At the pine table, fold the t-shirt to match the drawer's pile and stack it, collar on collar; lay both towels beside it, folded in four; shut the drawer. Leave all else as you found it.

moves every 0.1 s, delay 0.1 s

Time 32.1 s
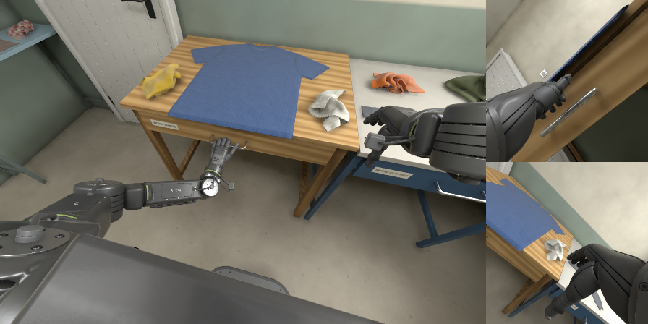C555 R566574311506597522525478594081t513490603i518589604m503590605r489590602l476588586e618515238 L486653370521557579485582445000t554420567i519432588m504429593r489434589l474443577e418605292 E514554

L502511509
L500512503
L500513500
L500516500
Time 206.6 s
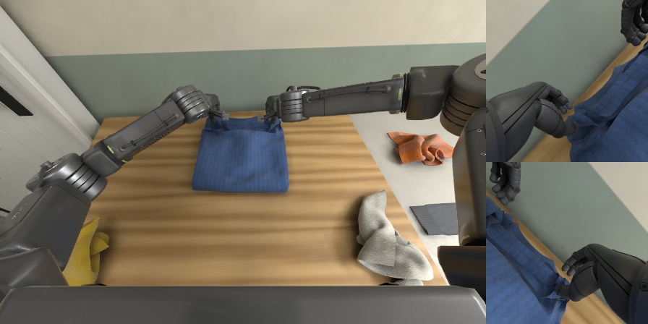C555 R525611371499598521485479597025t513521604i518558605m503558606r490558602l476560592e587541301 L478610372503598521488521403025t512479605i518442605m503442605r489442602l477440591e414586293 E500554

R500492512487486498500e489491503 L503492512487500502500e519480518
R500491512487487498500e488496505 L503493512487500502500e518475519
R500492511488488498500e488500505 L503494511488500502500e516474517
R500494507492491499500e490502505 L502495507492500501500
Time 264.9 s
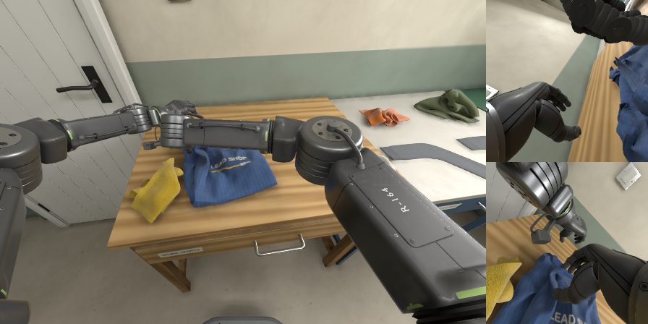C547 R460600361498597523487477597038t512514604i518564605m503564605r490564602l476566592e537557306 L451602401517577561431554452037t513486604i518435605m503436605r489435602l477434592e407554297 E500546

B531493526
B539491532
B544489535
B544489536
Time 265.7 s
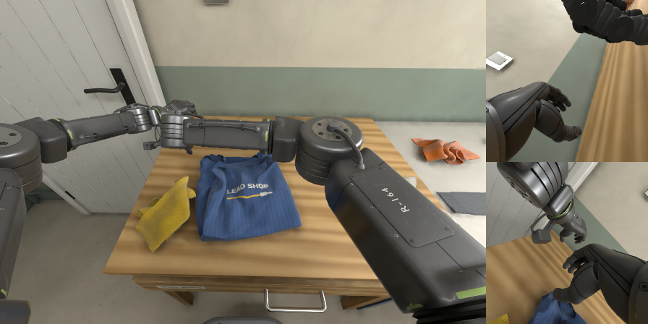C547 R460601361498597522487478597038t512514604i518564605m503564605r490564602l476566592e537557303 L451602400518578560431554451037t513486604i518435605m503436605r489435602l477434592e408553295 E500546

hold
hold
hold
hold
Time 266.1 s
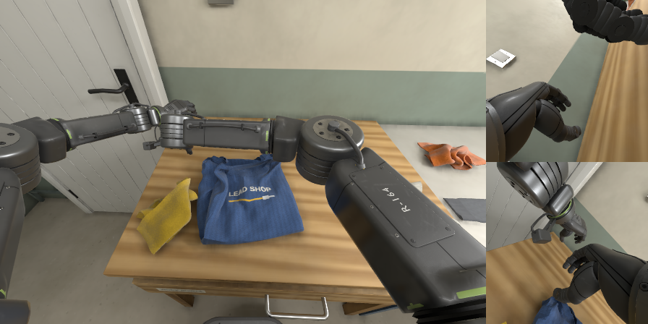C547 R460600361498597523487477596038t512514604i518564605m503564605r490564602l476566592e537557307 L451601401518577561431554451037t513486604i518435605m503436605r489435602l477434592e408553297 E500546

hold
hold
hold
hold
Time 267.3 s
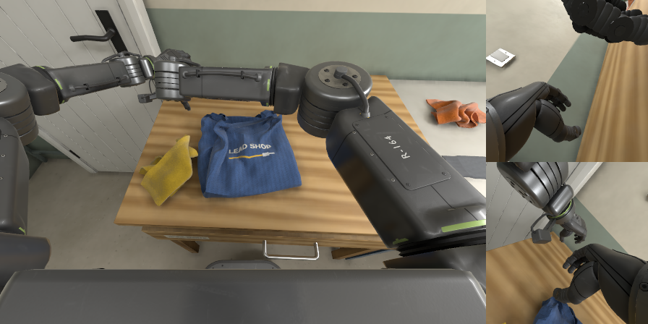C558 R460596363498597523487477597038t512514604i518564605m503564605r490564602l476566592e537553308 L451598403518578561431554451037t513486604i518435605m503436605r489435602l477434592e408549299 E500557

hold
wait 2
R515500500499498500500 L507499490497502502500
R529501501499496500500 L513500482493503503500
R541501502498495500500 L518500475490504504500
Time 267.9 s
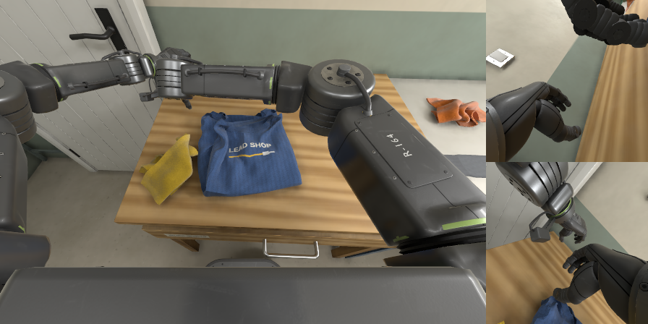C558 R462596364498598522486478597038t512514604i518564605m503564605r490564602l476566592e538553308 L452598402518579559430552451037t513486604i518435605m503436605r489435602l477434592e408548299 E500557

R545501502498495500500 L520500472489504505500
R545501503497494499500e545498502 L520500471489505505500
R544502503497494499500e544497500 L518500472489505505500
R544502503497494499500 L518500472489505505500
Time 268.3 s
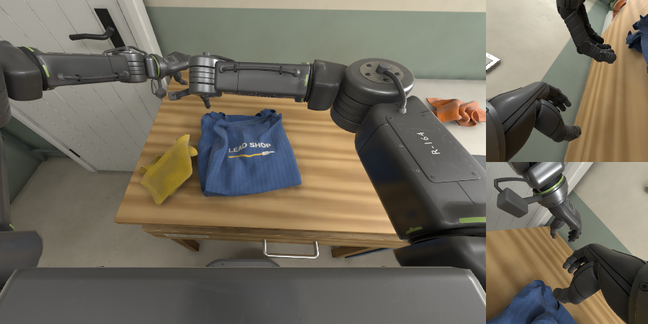C558 R476597365497598520480480596038t512514604i518564605m503564605r490564602l476566592e553553310 L458598393516586549425543449037t513486604i518435605m503436605r489435602l477434592e408539298 E500557

R545502503497495499500 L518500472489504505500
R545501502497495499500 L519500472488504505500e516473501
R545501502498494500500 L519500472488504505500e514478501
R545501502498494500500 L519500472488505505500e512482500
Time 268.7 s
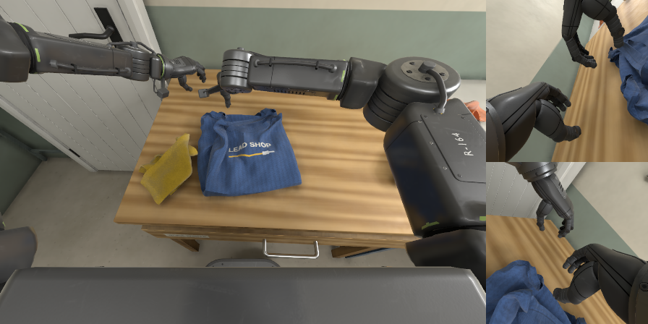C558 R490598366497599516474483595038t512514604i518564605m503564605r490564602l476566592e567552309 L463598384513592537421532448037t513486604i518435605m503436605r489435602l477434592e412529298 E500557

R545502503498494500500 L519500472489505505500e510486500
R544502503497495499500 L519500473489505505500e510488500
R544502503497495499500 L519500473489505505500e510490501
R544501503497494499500 L519500473489505505500e511489501
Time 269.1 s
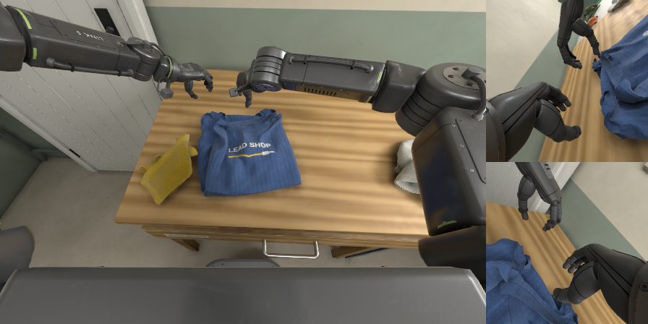C558 R504599367496599514467486593038t512514604i518564605m503564605r490564602l476566592e580552305 L469599375510597524416521450037t513486604i518435605m503436605r489435602l477434592e415524297 E500557

R544501502498494499500 L519501472489504505500e512490501
R544501502498494499500 L519500472489504505500e513490502
R544502502498495500500 L519501472489504505500e514491502
R544502503497495500500 L519500473489505505500e515491502
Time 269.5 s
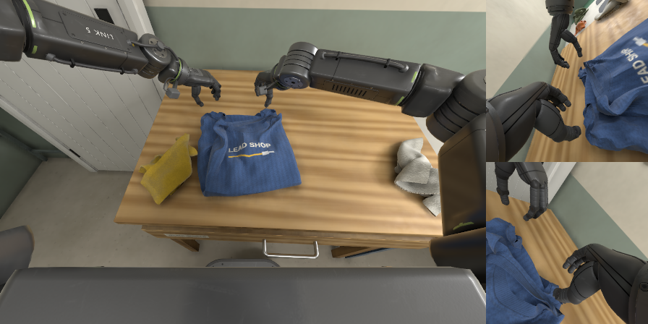C558 R519599368496599511461489591038t512514604i518564605m503564605r490564602l476566592e591552300 L475600365505599512413510452037t513486604i518435605m503436605r489435602l477434592e418520297 E500557

R541502503497495500500 L518501474489504505500e515493503
R530501502 L513500481492503504500
L507500489
R505499499500499499500
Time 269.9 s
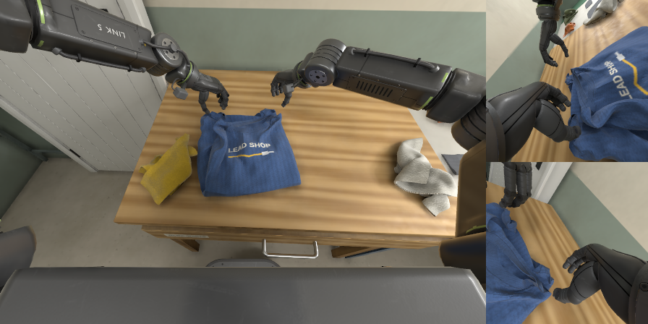C558 R531600369496600508456491590038t512514604i518564605m503564605r490564602l476566592e599552295 L480600358500600501411500455037t513486604i518435605m503436605r489435602l477434592e422516297 E500557

hold
hold
hold
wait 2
R498500499 L499500499
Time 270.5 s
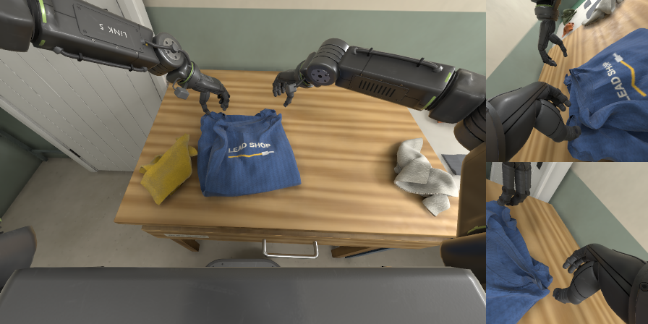C558 R532600369496600508456491589038t512514604i518564605m503564605r490564602l476566592e600551294 L481600357499600500410499455037t513486604i518435605m503436605r489435602l477434592e423516298 E500557

hold
hold
hold
hold
R500501499500501500500t500501500i500499500m500499500r500497500l500497500 L506501498503498493500t500499500i500501500m500501500r500504500l500503500
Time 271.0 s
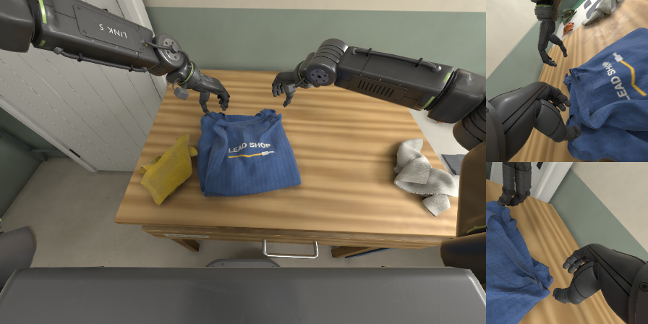C558 R531600369496600508456491589038t512514604i518564605m503564605r490564602l476566592e600551295 L481600357499600500410499455037t513486604i518435605m503436605r489435602l477434592e423516298 E500557

R500503499499502500500t500505500i499498500 L512504497507496486500t500495500i500502500e475523500
R501504499499503500500t500502500m500498500 L514505498509492483500t500498500m500502500r500502500e471527499
R500505500499504500500t500502500i500499500m500499500 L512504499509489483500t500498500m500501500r500501500e475524499
R501505500499504499500t500506499i500497500m500497499 L508501501508486486500t500495500i500503500m500502500
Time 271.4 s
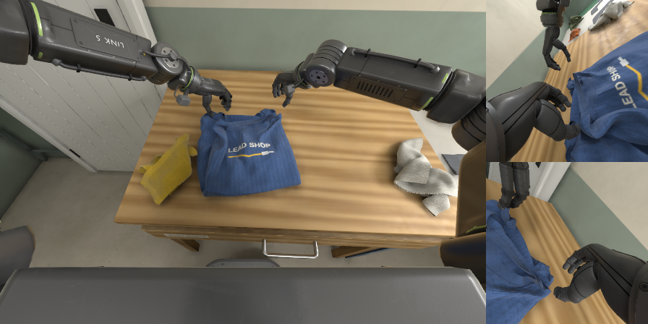C558 R531601369496600507457492590033t513517604i517563605m504563605r490562602l476563592e599552295 L484601357510599506413512452033t513483604i518437605m503437605r489438602l476437592e417521297 E500557

R501505499498504499500t501500500i500501500m500499500 L505501502507484489500t500499500i500501500m501500500
R501505499t500504500i500498500m500498500 L503502503505482492500t500495500i500503500m500502500
R501505499499503499500t500498500i500499500 L501503504503481495500t500502500i500501500
R501505500499504499500t500503500 L499503503501481498500
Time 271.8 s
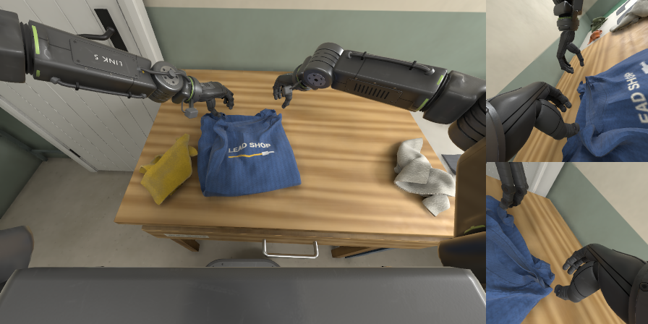C558 R532603369497600505461494592030t513519604i517562605m504561605r490561602l476563592e599552295 L487602358522596517425528440029t513480604i518439605m504438605r489439602l476437592e414524297 E500557

R501505500499504500500t500498500 L497504503499481500500e520488504
R501504500499504500500 L497505502497481503500t500501500e520489504
R501504499499504500500 L497506501495481505500e520492505
R501505499498504499500 L497508499494481507500e522492505
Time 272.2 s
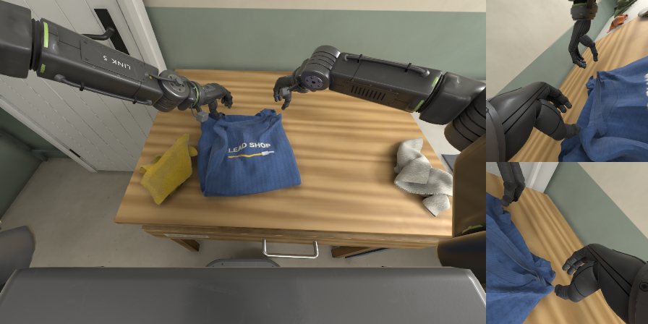C558 R532605369498600504465495594029t513519604i517560605m504560605r490561602l476563592e598553296 L486603360519596521440528425030t513482604i518440605m503439605r489439602l476437592e419520298 E500557

R501505499 L498508498493481507500e525491505
R501505500499503499500 L499507496492481508500e529490505
R501505500499504499500 L501505495491481509500e533489504
R501505499499504500500 L502503494491481510500e536488503
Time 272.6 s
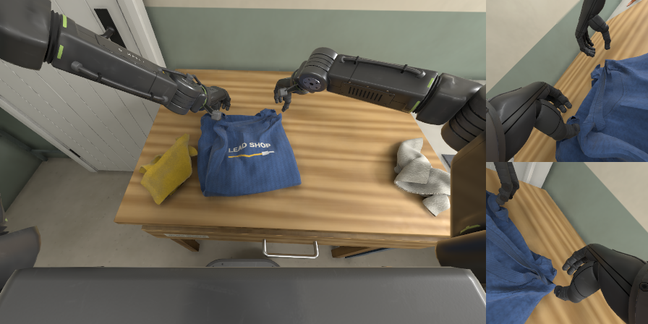C558 R533607369499600502469497595030t513518604i517560605m504560605r490561602l476563592e597553296 L485606360508598516456518412030t513482604i518440605m503439605r489439602l476437592e426517299 E500557

R500505499499504500500 L504501493491480511500e537490503
R500505499499504500500 L506498492493480511500e533494503
R500506500498503499500 L507497491493480511500e525502505
R500510500499502499500 L505504493495486508500e511513509
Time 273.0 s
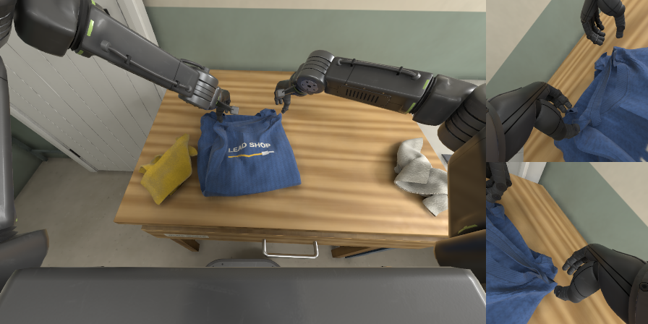C558 R533609369499600501473499596030t513518604i517560605m504560605r490561602l476563592e596554297 L486607358494600507476505403030t513482604i518440605m503439605r489439602l476437592e437513300 E500557

R500514499 L503512496497492505500e500522512
R500517499 L500519498e492528513
R499518499 L499521499e489530512
R499519499 L499522499e488532511
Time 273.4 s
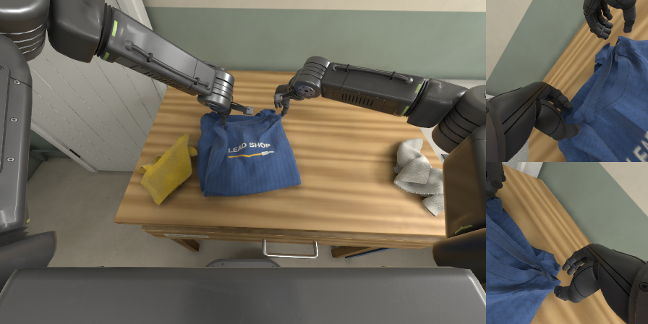C558 R533613370500600500475500597030t513518604i517560605m504560605r490561602l476563592e595556297 L487610356486599501488500401030t513482604i518440605m503439605r489439602l476437592e438519303 E500557

R500518499 L499521499e488530509
R500513498 L499515499e491522506
hold
hold
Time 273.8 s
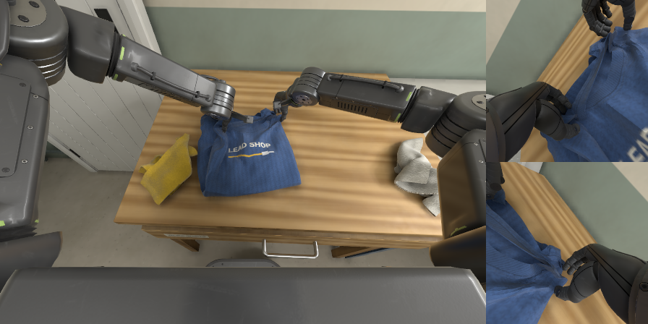C558 R533619370500600500475500597030t513518604i517560605m504560605r490561602l476563592e595559298 L487617356486599501488500401030t513482604i518440605m503439605r489439602l476437592e435528306 E500557

hold
R499499499
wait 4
L499500499
hold
hold
hold
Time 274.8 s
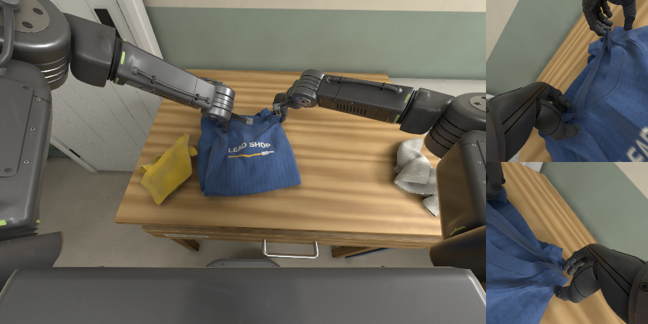C558 R533620370500600500475500597030t513518604i517560605m504560605r490561602l476563592e595559298 L487618356486599501488500401030t513482604i518440605m503439605r489439602l476437592e434529306 E500557

Rt500503500i500497500m500496500r500495500l500495500 Lt500496500i500504500m500504500r500504500l500505500
Rt500504500i500496500m500495500 Lm500505500r500505500
Rr500494500l501495500 Lt500496500i500505500l500505500
Rt500503500i500496500m500495500r500494500l501495500 Lt500496500i500505500m500505500r500505500l500505500
Rt500503500i500496500m500495500r500494500l500495500 Lt500496500i500505500m500505500r500505500l500505500
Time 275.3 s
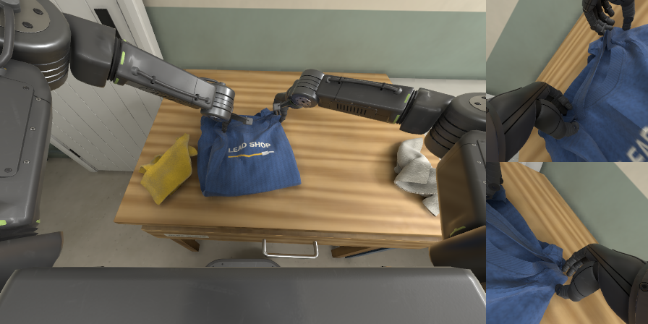C558 R533620370500600500475500597023t513521604i517557605m504556605r490557602l477558592e595559298 L487618356486599501488500401022t513479604i518444605m503444605r489443602l476442592e434529306 E500557

Rt500503500m500495500r500494500l500495500 Lt500496500i500505500m500505500r500505500l501505500
Rt500503500i500496500m500495500r500494500l500495500 Lt500496500i500505500m500505500r500505500l501505500
Rt500504500i500496500m500495500r500494500l500495500 Lt500496500i500505500m500505500r500505500l500505500
Rt500504500i500496500m500495500r500494500l500495500 Lt500496500i500505500m500505500r500505500l500505500
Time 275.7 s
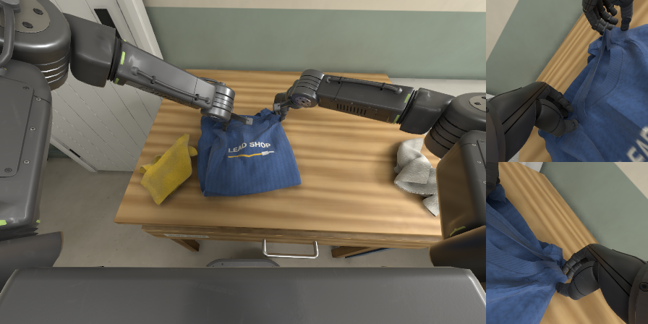C558 R533620370500600500475500597015t513524604i517553605m504550605r490549603l477552592e595559298 L487618356486599501488500401012t513474604i518450605m503449605r489449602l477448592e434529306 E500557

Rt500504500i500496500m500495500r500494500l500495500 Lt500496500i500505500m500505500r500505500l500505500
Rt500504500i500496500m500495500r500494499l500495500 Lt500496500i500505500m500505500r500505500l500505500
Rt500504500i500496500m500495500r500494499l500495500 Lt499495500i500506499m500505500r500505500l500505500
Rt500504500i500496500m500495500l500495500 Lt499495500i500506499m500506500r500505500l500505500
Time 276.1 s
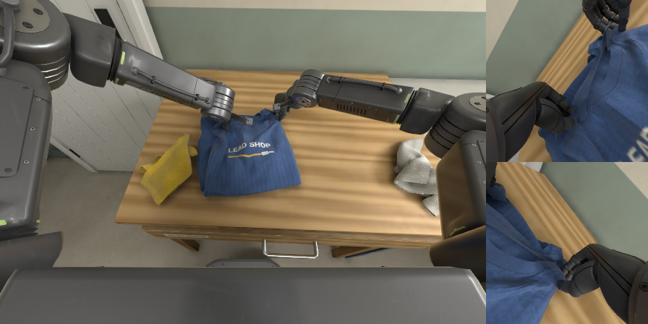C558 R533620370500600500475500597005t513529604i517548605m504544605r490542603l477546592e595559298 L487618356486599501488500401002t513470605i518455606m503455606r489455602l477454592e434529306 E500557

Rt500504500i500495500m500495500l500495500 Lt500494499i500506498m500506499r500506500l500505500
Rt500505500i500495500 Lt500495499i500502499m501503499
Rt500506500i500495499 Lt500489497i499505498m501505497
Rt500507500i500494499 Lt501484495i499507498m501506497
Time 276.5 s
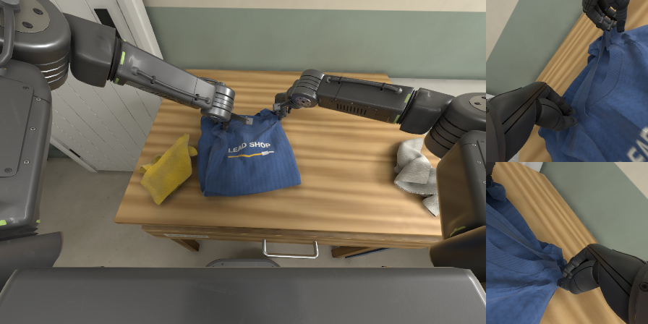C558 R533620370500600500475500597000t513531605i518544606m503540606r490538602l476540592e595559298 L487618356486599501488500401000t513471606i518459605m503458607r489460603l476460592e434529306 E500557

Rt500507499i500497499 Lt501483494i499507497
Rt500510497i499494498m500496498 Lt501483494
Rt501515495i499491497m500495497
Rt501516494i499490496m501494497
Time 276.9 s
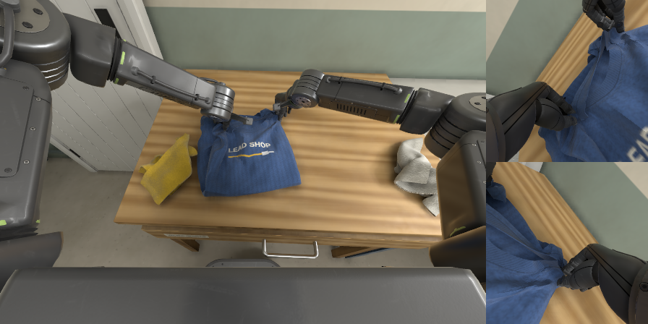C558 R533620370500600500475500597000t513532606i518543606m503540607r490538602l477540592e595559298 L487618356486599501488500401000t513469605i518457606m503457607r489461603l476460592e434529306 E500557

hold
Rt501516494
hold
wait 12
R500495500 L496494501500500496500
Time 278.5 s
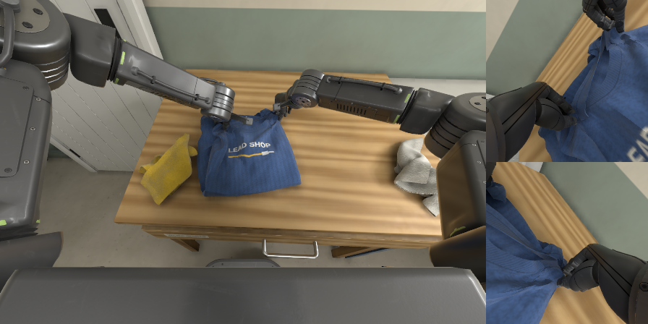C558 R533620370500600500475500597000t513532606i519542605m504540606r490538602l477540592e595559298 L487618356486599501488500401000t513469605i518457606m503457607r489461603l476460592e434529306 E500557

R500491501 L493490503499500492500e478504496
R500488502 L490486505499500489500e469506494
R499487502 L488485506499500488500e467509493
R499487502 L488484506499500488500e468509492
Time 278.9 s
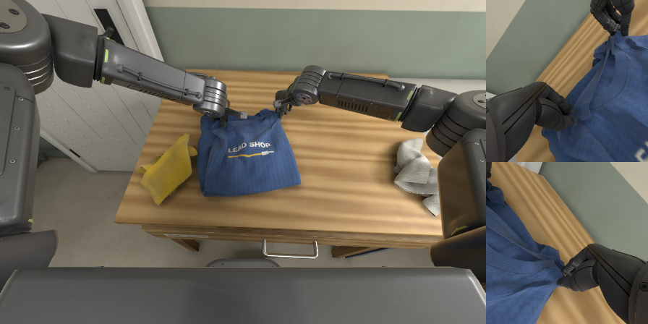C558 R533617370500600500475500597000t513532606i519542605m504540606r490538602l477540592e595558298 L485615358494600500488500401000t513469605i518457606m503457607r489462603l476460592e429529305 E500557

R500487502 L489485506499500488500e469509491
R500487503 L489485506499500488500e471510491
R500487503 L489486506499500488500e474510491
L492489504499500491500e482507493
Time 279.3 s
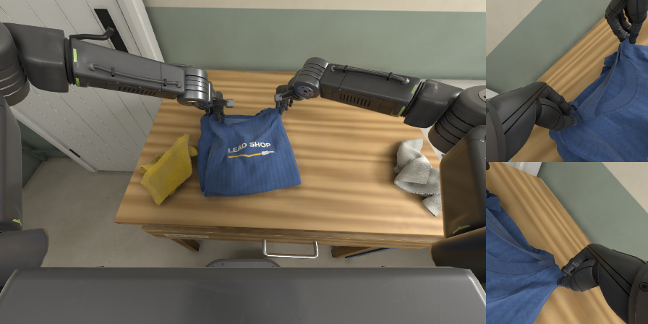C558 R533613371500600500475500597000t513532606i519542605m504540606r490538602l477540592e595556298 L482610360508600499488500401000t513469605i518457606m503457607r489462603l476460592e418532302 E500557

R500495500
hold
hold
hold
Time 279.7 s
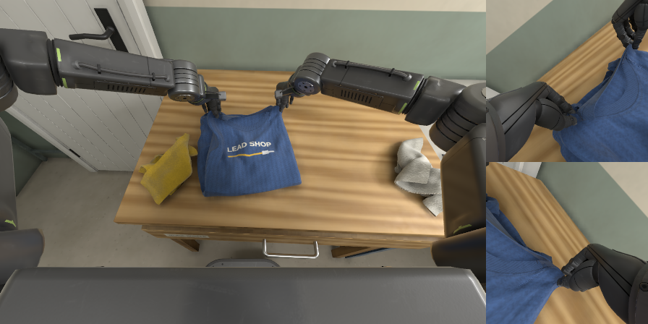C558 R533611372500600500475500597000t513532606i519542605m504540606r490538602l477540592e594555298 L481608361514599498488500401000t513469605i518457606m503457607r489462603l476460592e414533300 E500557

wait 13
R499501502497500499500 L496501502498498495500
R499502504494500499500 L492504505496497491500
R498503506492500498500 L489506508494496487500
R497504507492500498500 L488507509493496486500
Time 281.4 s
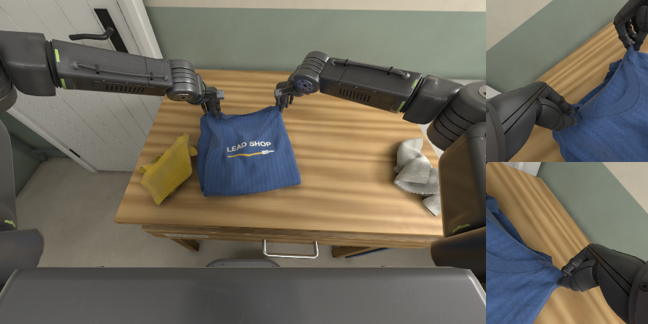C558 R533612372501600497475503597000t513532606i519542605m504540606r490538602l477540592e593555299 L480608362518598496490498401000t513469605i518457606m503457607r489462603l476460592e412534300 E500557

R497504507492500498500 L488506509493496485500
R497504506492500498500 L489506509493496485500i499509497
R498504506492500497500 L488506509494496486500
R497504506491500497500 L488507509494496486500
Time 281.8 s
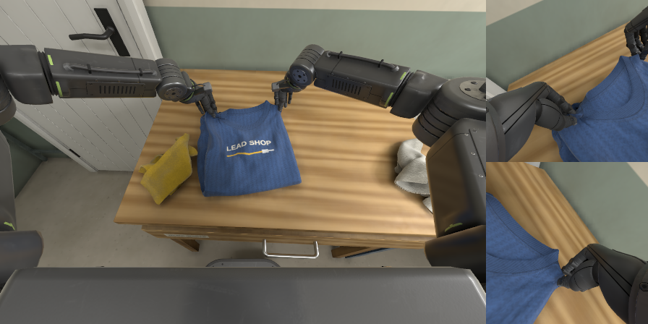C558 R533613375503599488475513596000t513532606i519542605m504540606r490538602l477540592e588555302 L477610365534594489493491401000t513469605i518457606m503457607r489462603l476460592e408539298 E500557

R497504507491500497500 L488507509493496486500
R498504506492500498500 L489507508494496486500
L492505506496497490500
R499501501497500499500 L496502502498498494500
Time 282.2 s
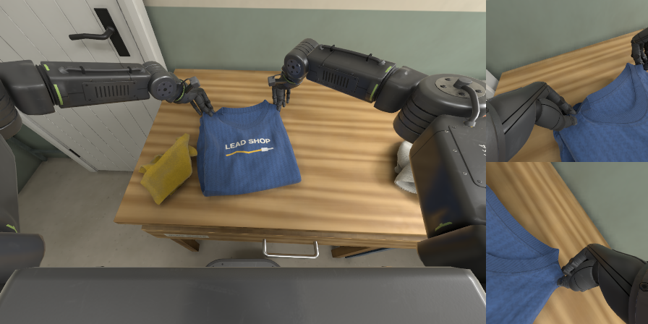C558 R532615377506597477476523594000t513532606i519542606m504540606r490538602l477540592e581556305 L474613368549586484495484401000t513469605i518458606m503457607r489462602l476460592e405545297 E500557

hold
L500499499
hold
hold
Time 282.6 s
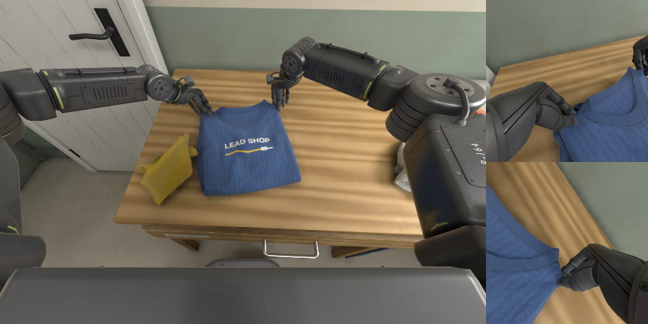C558 R532615377507597475476526593000t513532606i519542606m504540606r490538602l477540592e579556306 L473613369553583483496483402000t513469605i518458606m503457607r489462602l476460592e404548297 E500557

hold
hold
L501499498
L502499498
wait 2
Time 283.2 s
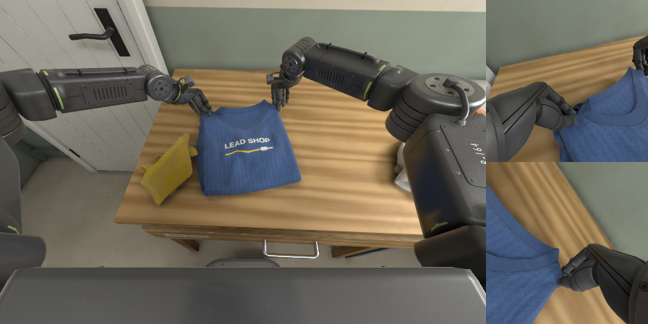C558 R532615377507597475476526593000t513532606i519542606m504540606r490538602l477540592e579556306 L473613369553583483496483402000t513469605i518458606m503457607r489462602l476460592e404548297 E500557

hold
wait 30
R501503500 L500504500
R501507502 L500509501
R501510504 L499512502
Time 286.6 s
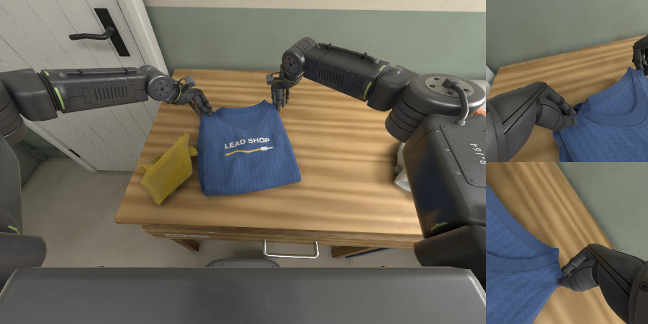C558 R532616378507597475476526593000t513532606i519542606m504540606r490538602l477540592e578556306 L473614369553583483496483402000t513469605i518458606m503457607r489462602l476460592e404548297 E500557

R501510504 L499513503e507508505
hold
R500503500
L500501499
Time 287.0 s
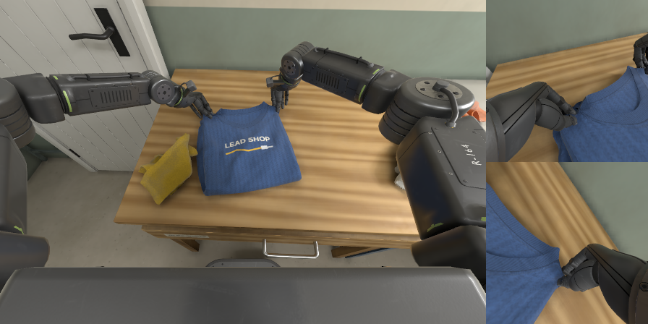C558 R532619379507596475476526593000t513532606i519542606m504540606r490538602l477540592e577558306 L472618370553583483496483402000t513469605i518458606m503457607r489462602l476460592e405550298 E500557

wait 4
R501499500
Rt500512496i498495498m499498498r499503501l499503500 L501499500t500488496i499505498m501503497r500497500l500497500
R500499501t500502498i499504500m499508500r499509501l498511501 L501499501t500498498i499496500m500495499r500490501l499492501
R500499501t500493499i499511501m500512500r500512500l500516500 Lt499506499i499489501m500489499r499485500l499485501
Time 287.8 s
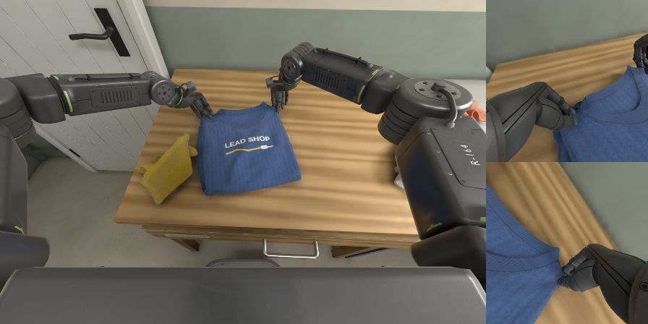C558 R532619379507597475476526593000t513532606i519542606m504540606r490538602l477540592e576559306 L472618370553583483496483402000t513469605i518458606m503457607r489462602l477460592e406550298 E500557

R500499501t500491499i499513500m500514499r500514500l500513500 L500499501t499508499i500490499m500490498r500486500l500488500
R500499501t500490500i499511500r501509500l501506499 L500499501t499508500i500489499m501491499l501492499
R500496503t500495500i500505499m500505499r500506500l501504500 L500496503i500495499m501496500r501495500l501495499
R500493505t500498500r500503500 L500492505m500498501
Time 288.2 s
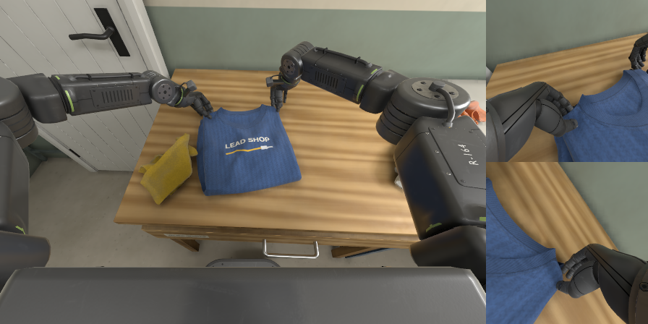C558 R532619380507597475476526593017t513525604i517554606m503554605r489553602l476555592e576559306 L472618371553583483496482402016t513475604i518447605m503446605r489447602l476446592e406550298 E500557

R500490507 L500489507
R499488507501500501500e491493502 L500488507500501501500
R500484504504500501500 L501484505503503505500
R501480502507500502500 L503480503506506510500
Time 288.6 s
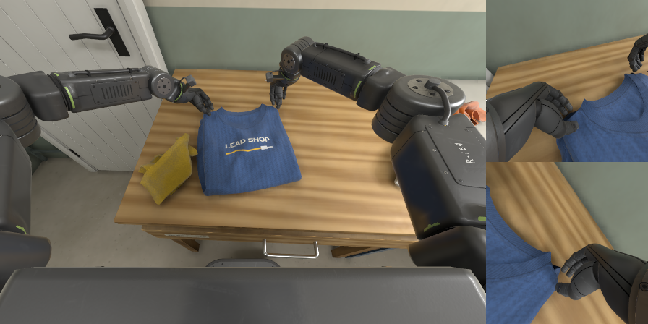C558 R532616382507597475476526593020t513523604i518556605m503555605r489556602l477557592e573558307 L472616373553583483496482402020t512477604i517444605m503444605r490444602l477443592e407550299 E500557

R502477500510500502500 L503477501509508514500
R502477498510500503500 L504475500510510516500
R502476498511500503500 L503475499510510516500
R501477498511500503500 L504475499510510516500e509477502
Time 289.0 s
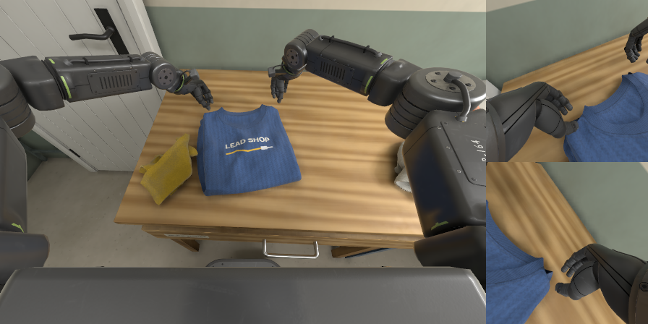C558 R532610383505599484475517595020t513523604i518556605m503555605r489556602l477557592e578554306 L472609374541590487490490401020t512477604i517444605m503444605r490444602l477443592e409545299 E500557

R501476499511500503500 L503475499510510516500e510476502
R502477499510500503500 L503477499509510516500
R501483499507500503500 L502483499506507511500
L502490499503504506500
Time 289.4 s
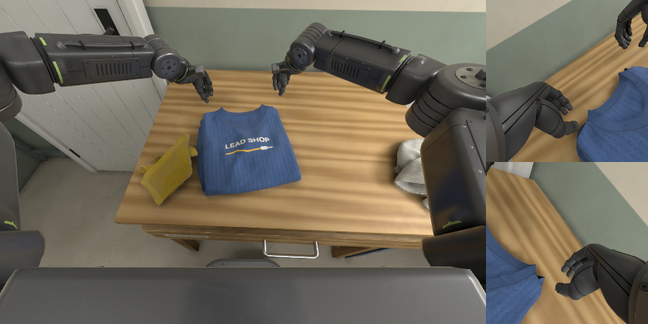C558 R532603384501600496475504597020t513523604i518556605m503555605r489556602l477557592e584551304 L473602375522597494480498402020t512477604i517444605m503444605r490444602l477443592e411537299 E500557

R500496499 L500496499
R500499499501500500500
hold
R500499498
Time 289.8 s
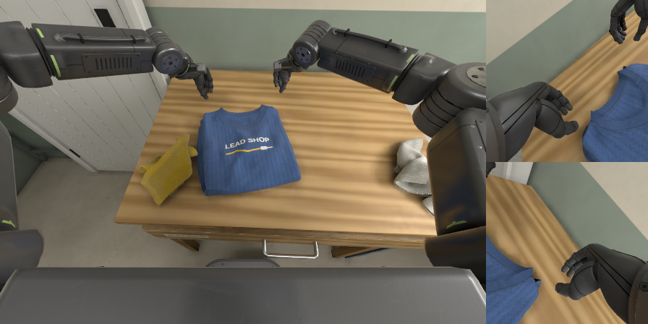C558 R532601384500600500475500597020t513523604i518556605m503555605r489556602l477557592e586551303 L473600375517598495476500403020t512477604i517444605m503444605r490444602l477443592e412535299 E500557

hold
hold
B497501500
B490502499
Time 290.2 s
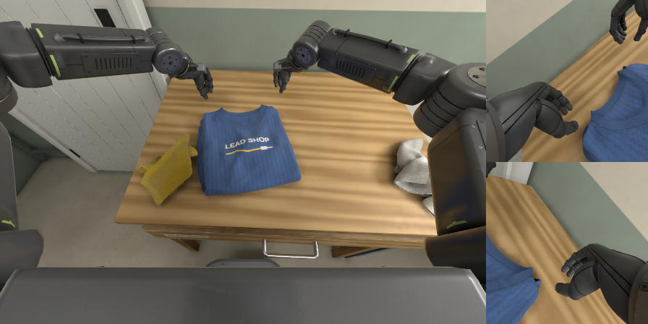C558 R532601384500600500475500597020t513523604i518556605m503555605r489556602l477557592e586551303 L473599375517598495476500403020t512477604i517444605m503444605r490444602l477443592e412535300 E500557

B480504498
L500497496501500500500 B470507498
B460509497
B452511497
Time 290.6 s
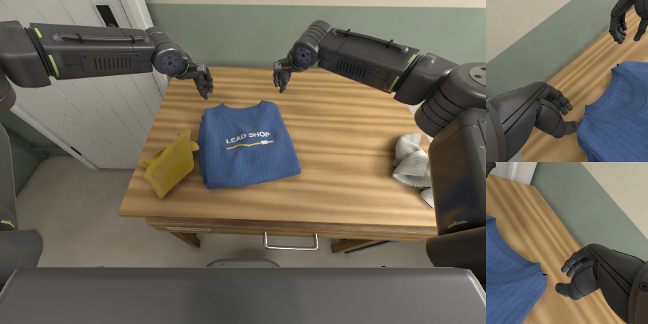C558 R532601383500600500475500597020t513523604i518556605m503555605r489556602l477558592e586550301 L473600374517598495476499403020t512477604i517444605m503444605r490444602l477443592e411534298 E500557

B445513496
B440514496
B437514495
B436514495
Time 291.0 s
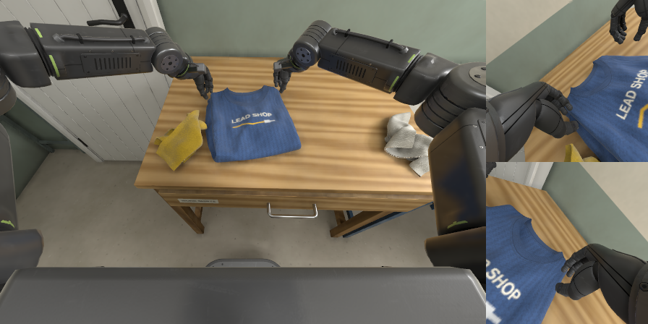C558 R532601383500600500475500597020t513523604i518556605m503555605r489556602l477558592e586550302 L473599375517598496476500403020t512477604i517444605m503444605r490444602l477443592e411535299 E500557

B436515495
L500500499 B438514496
B442513496
B447512496
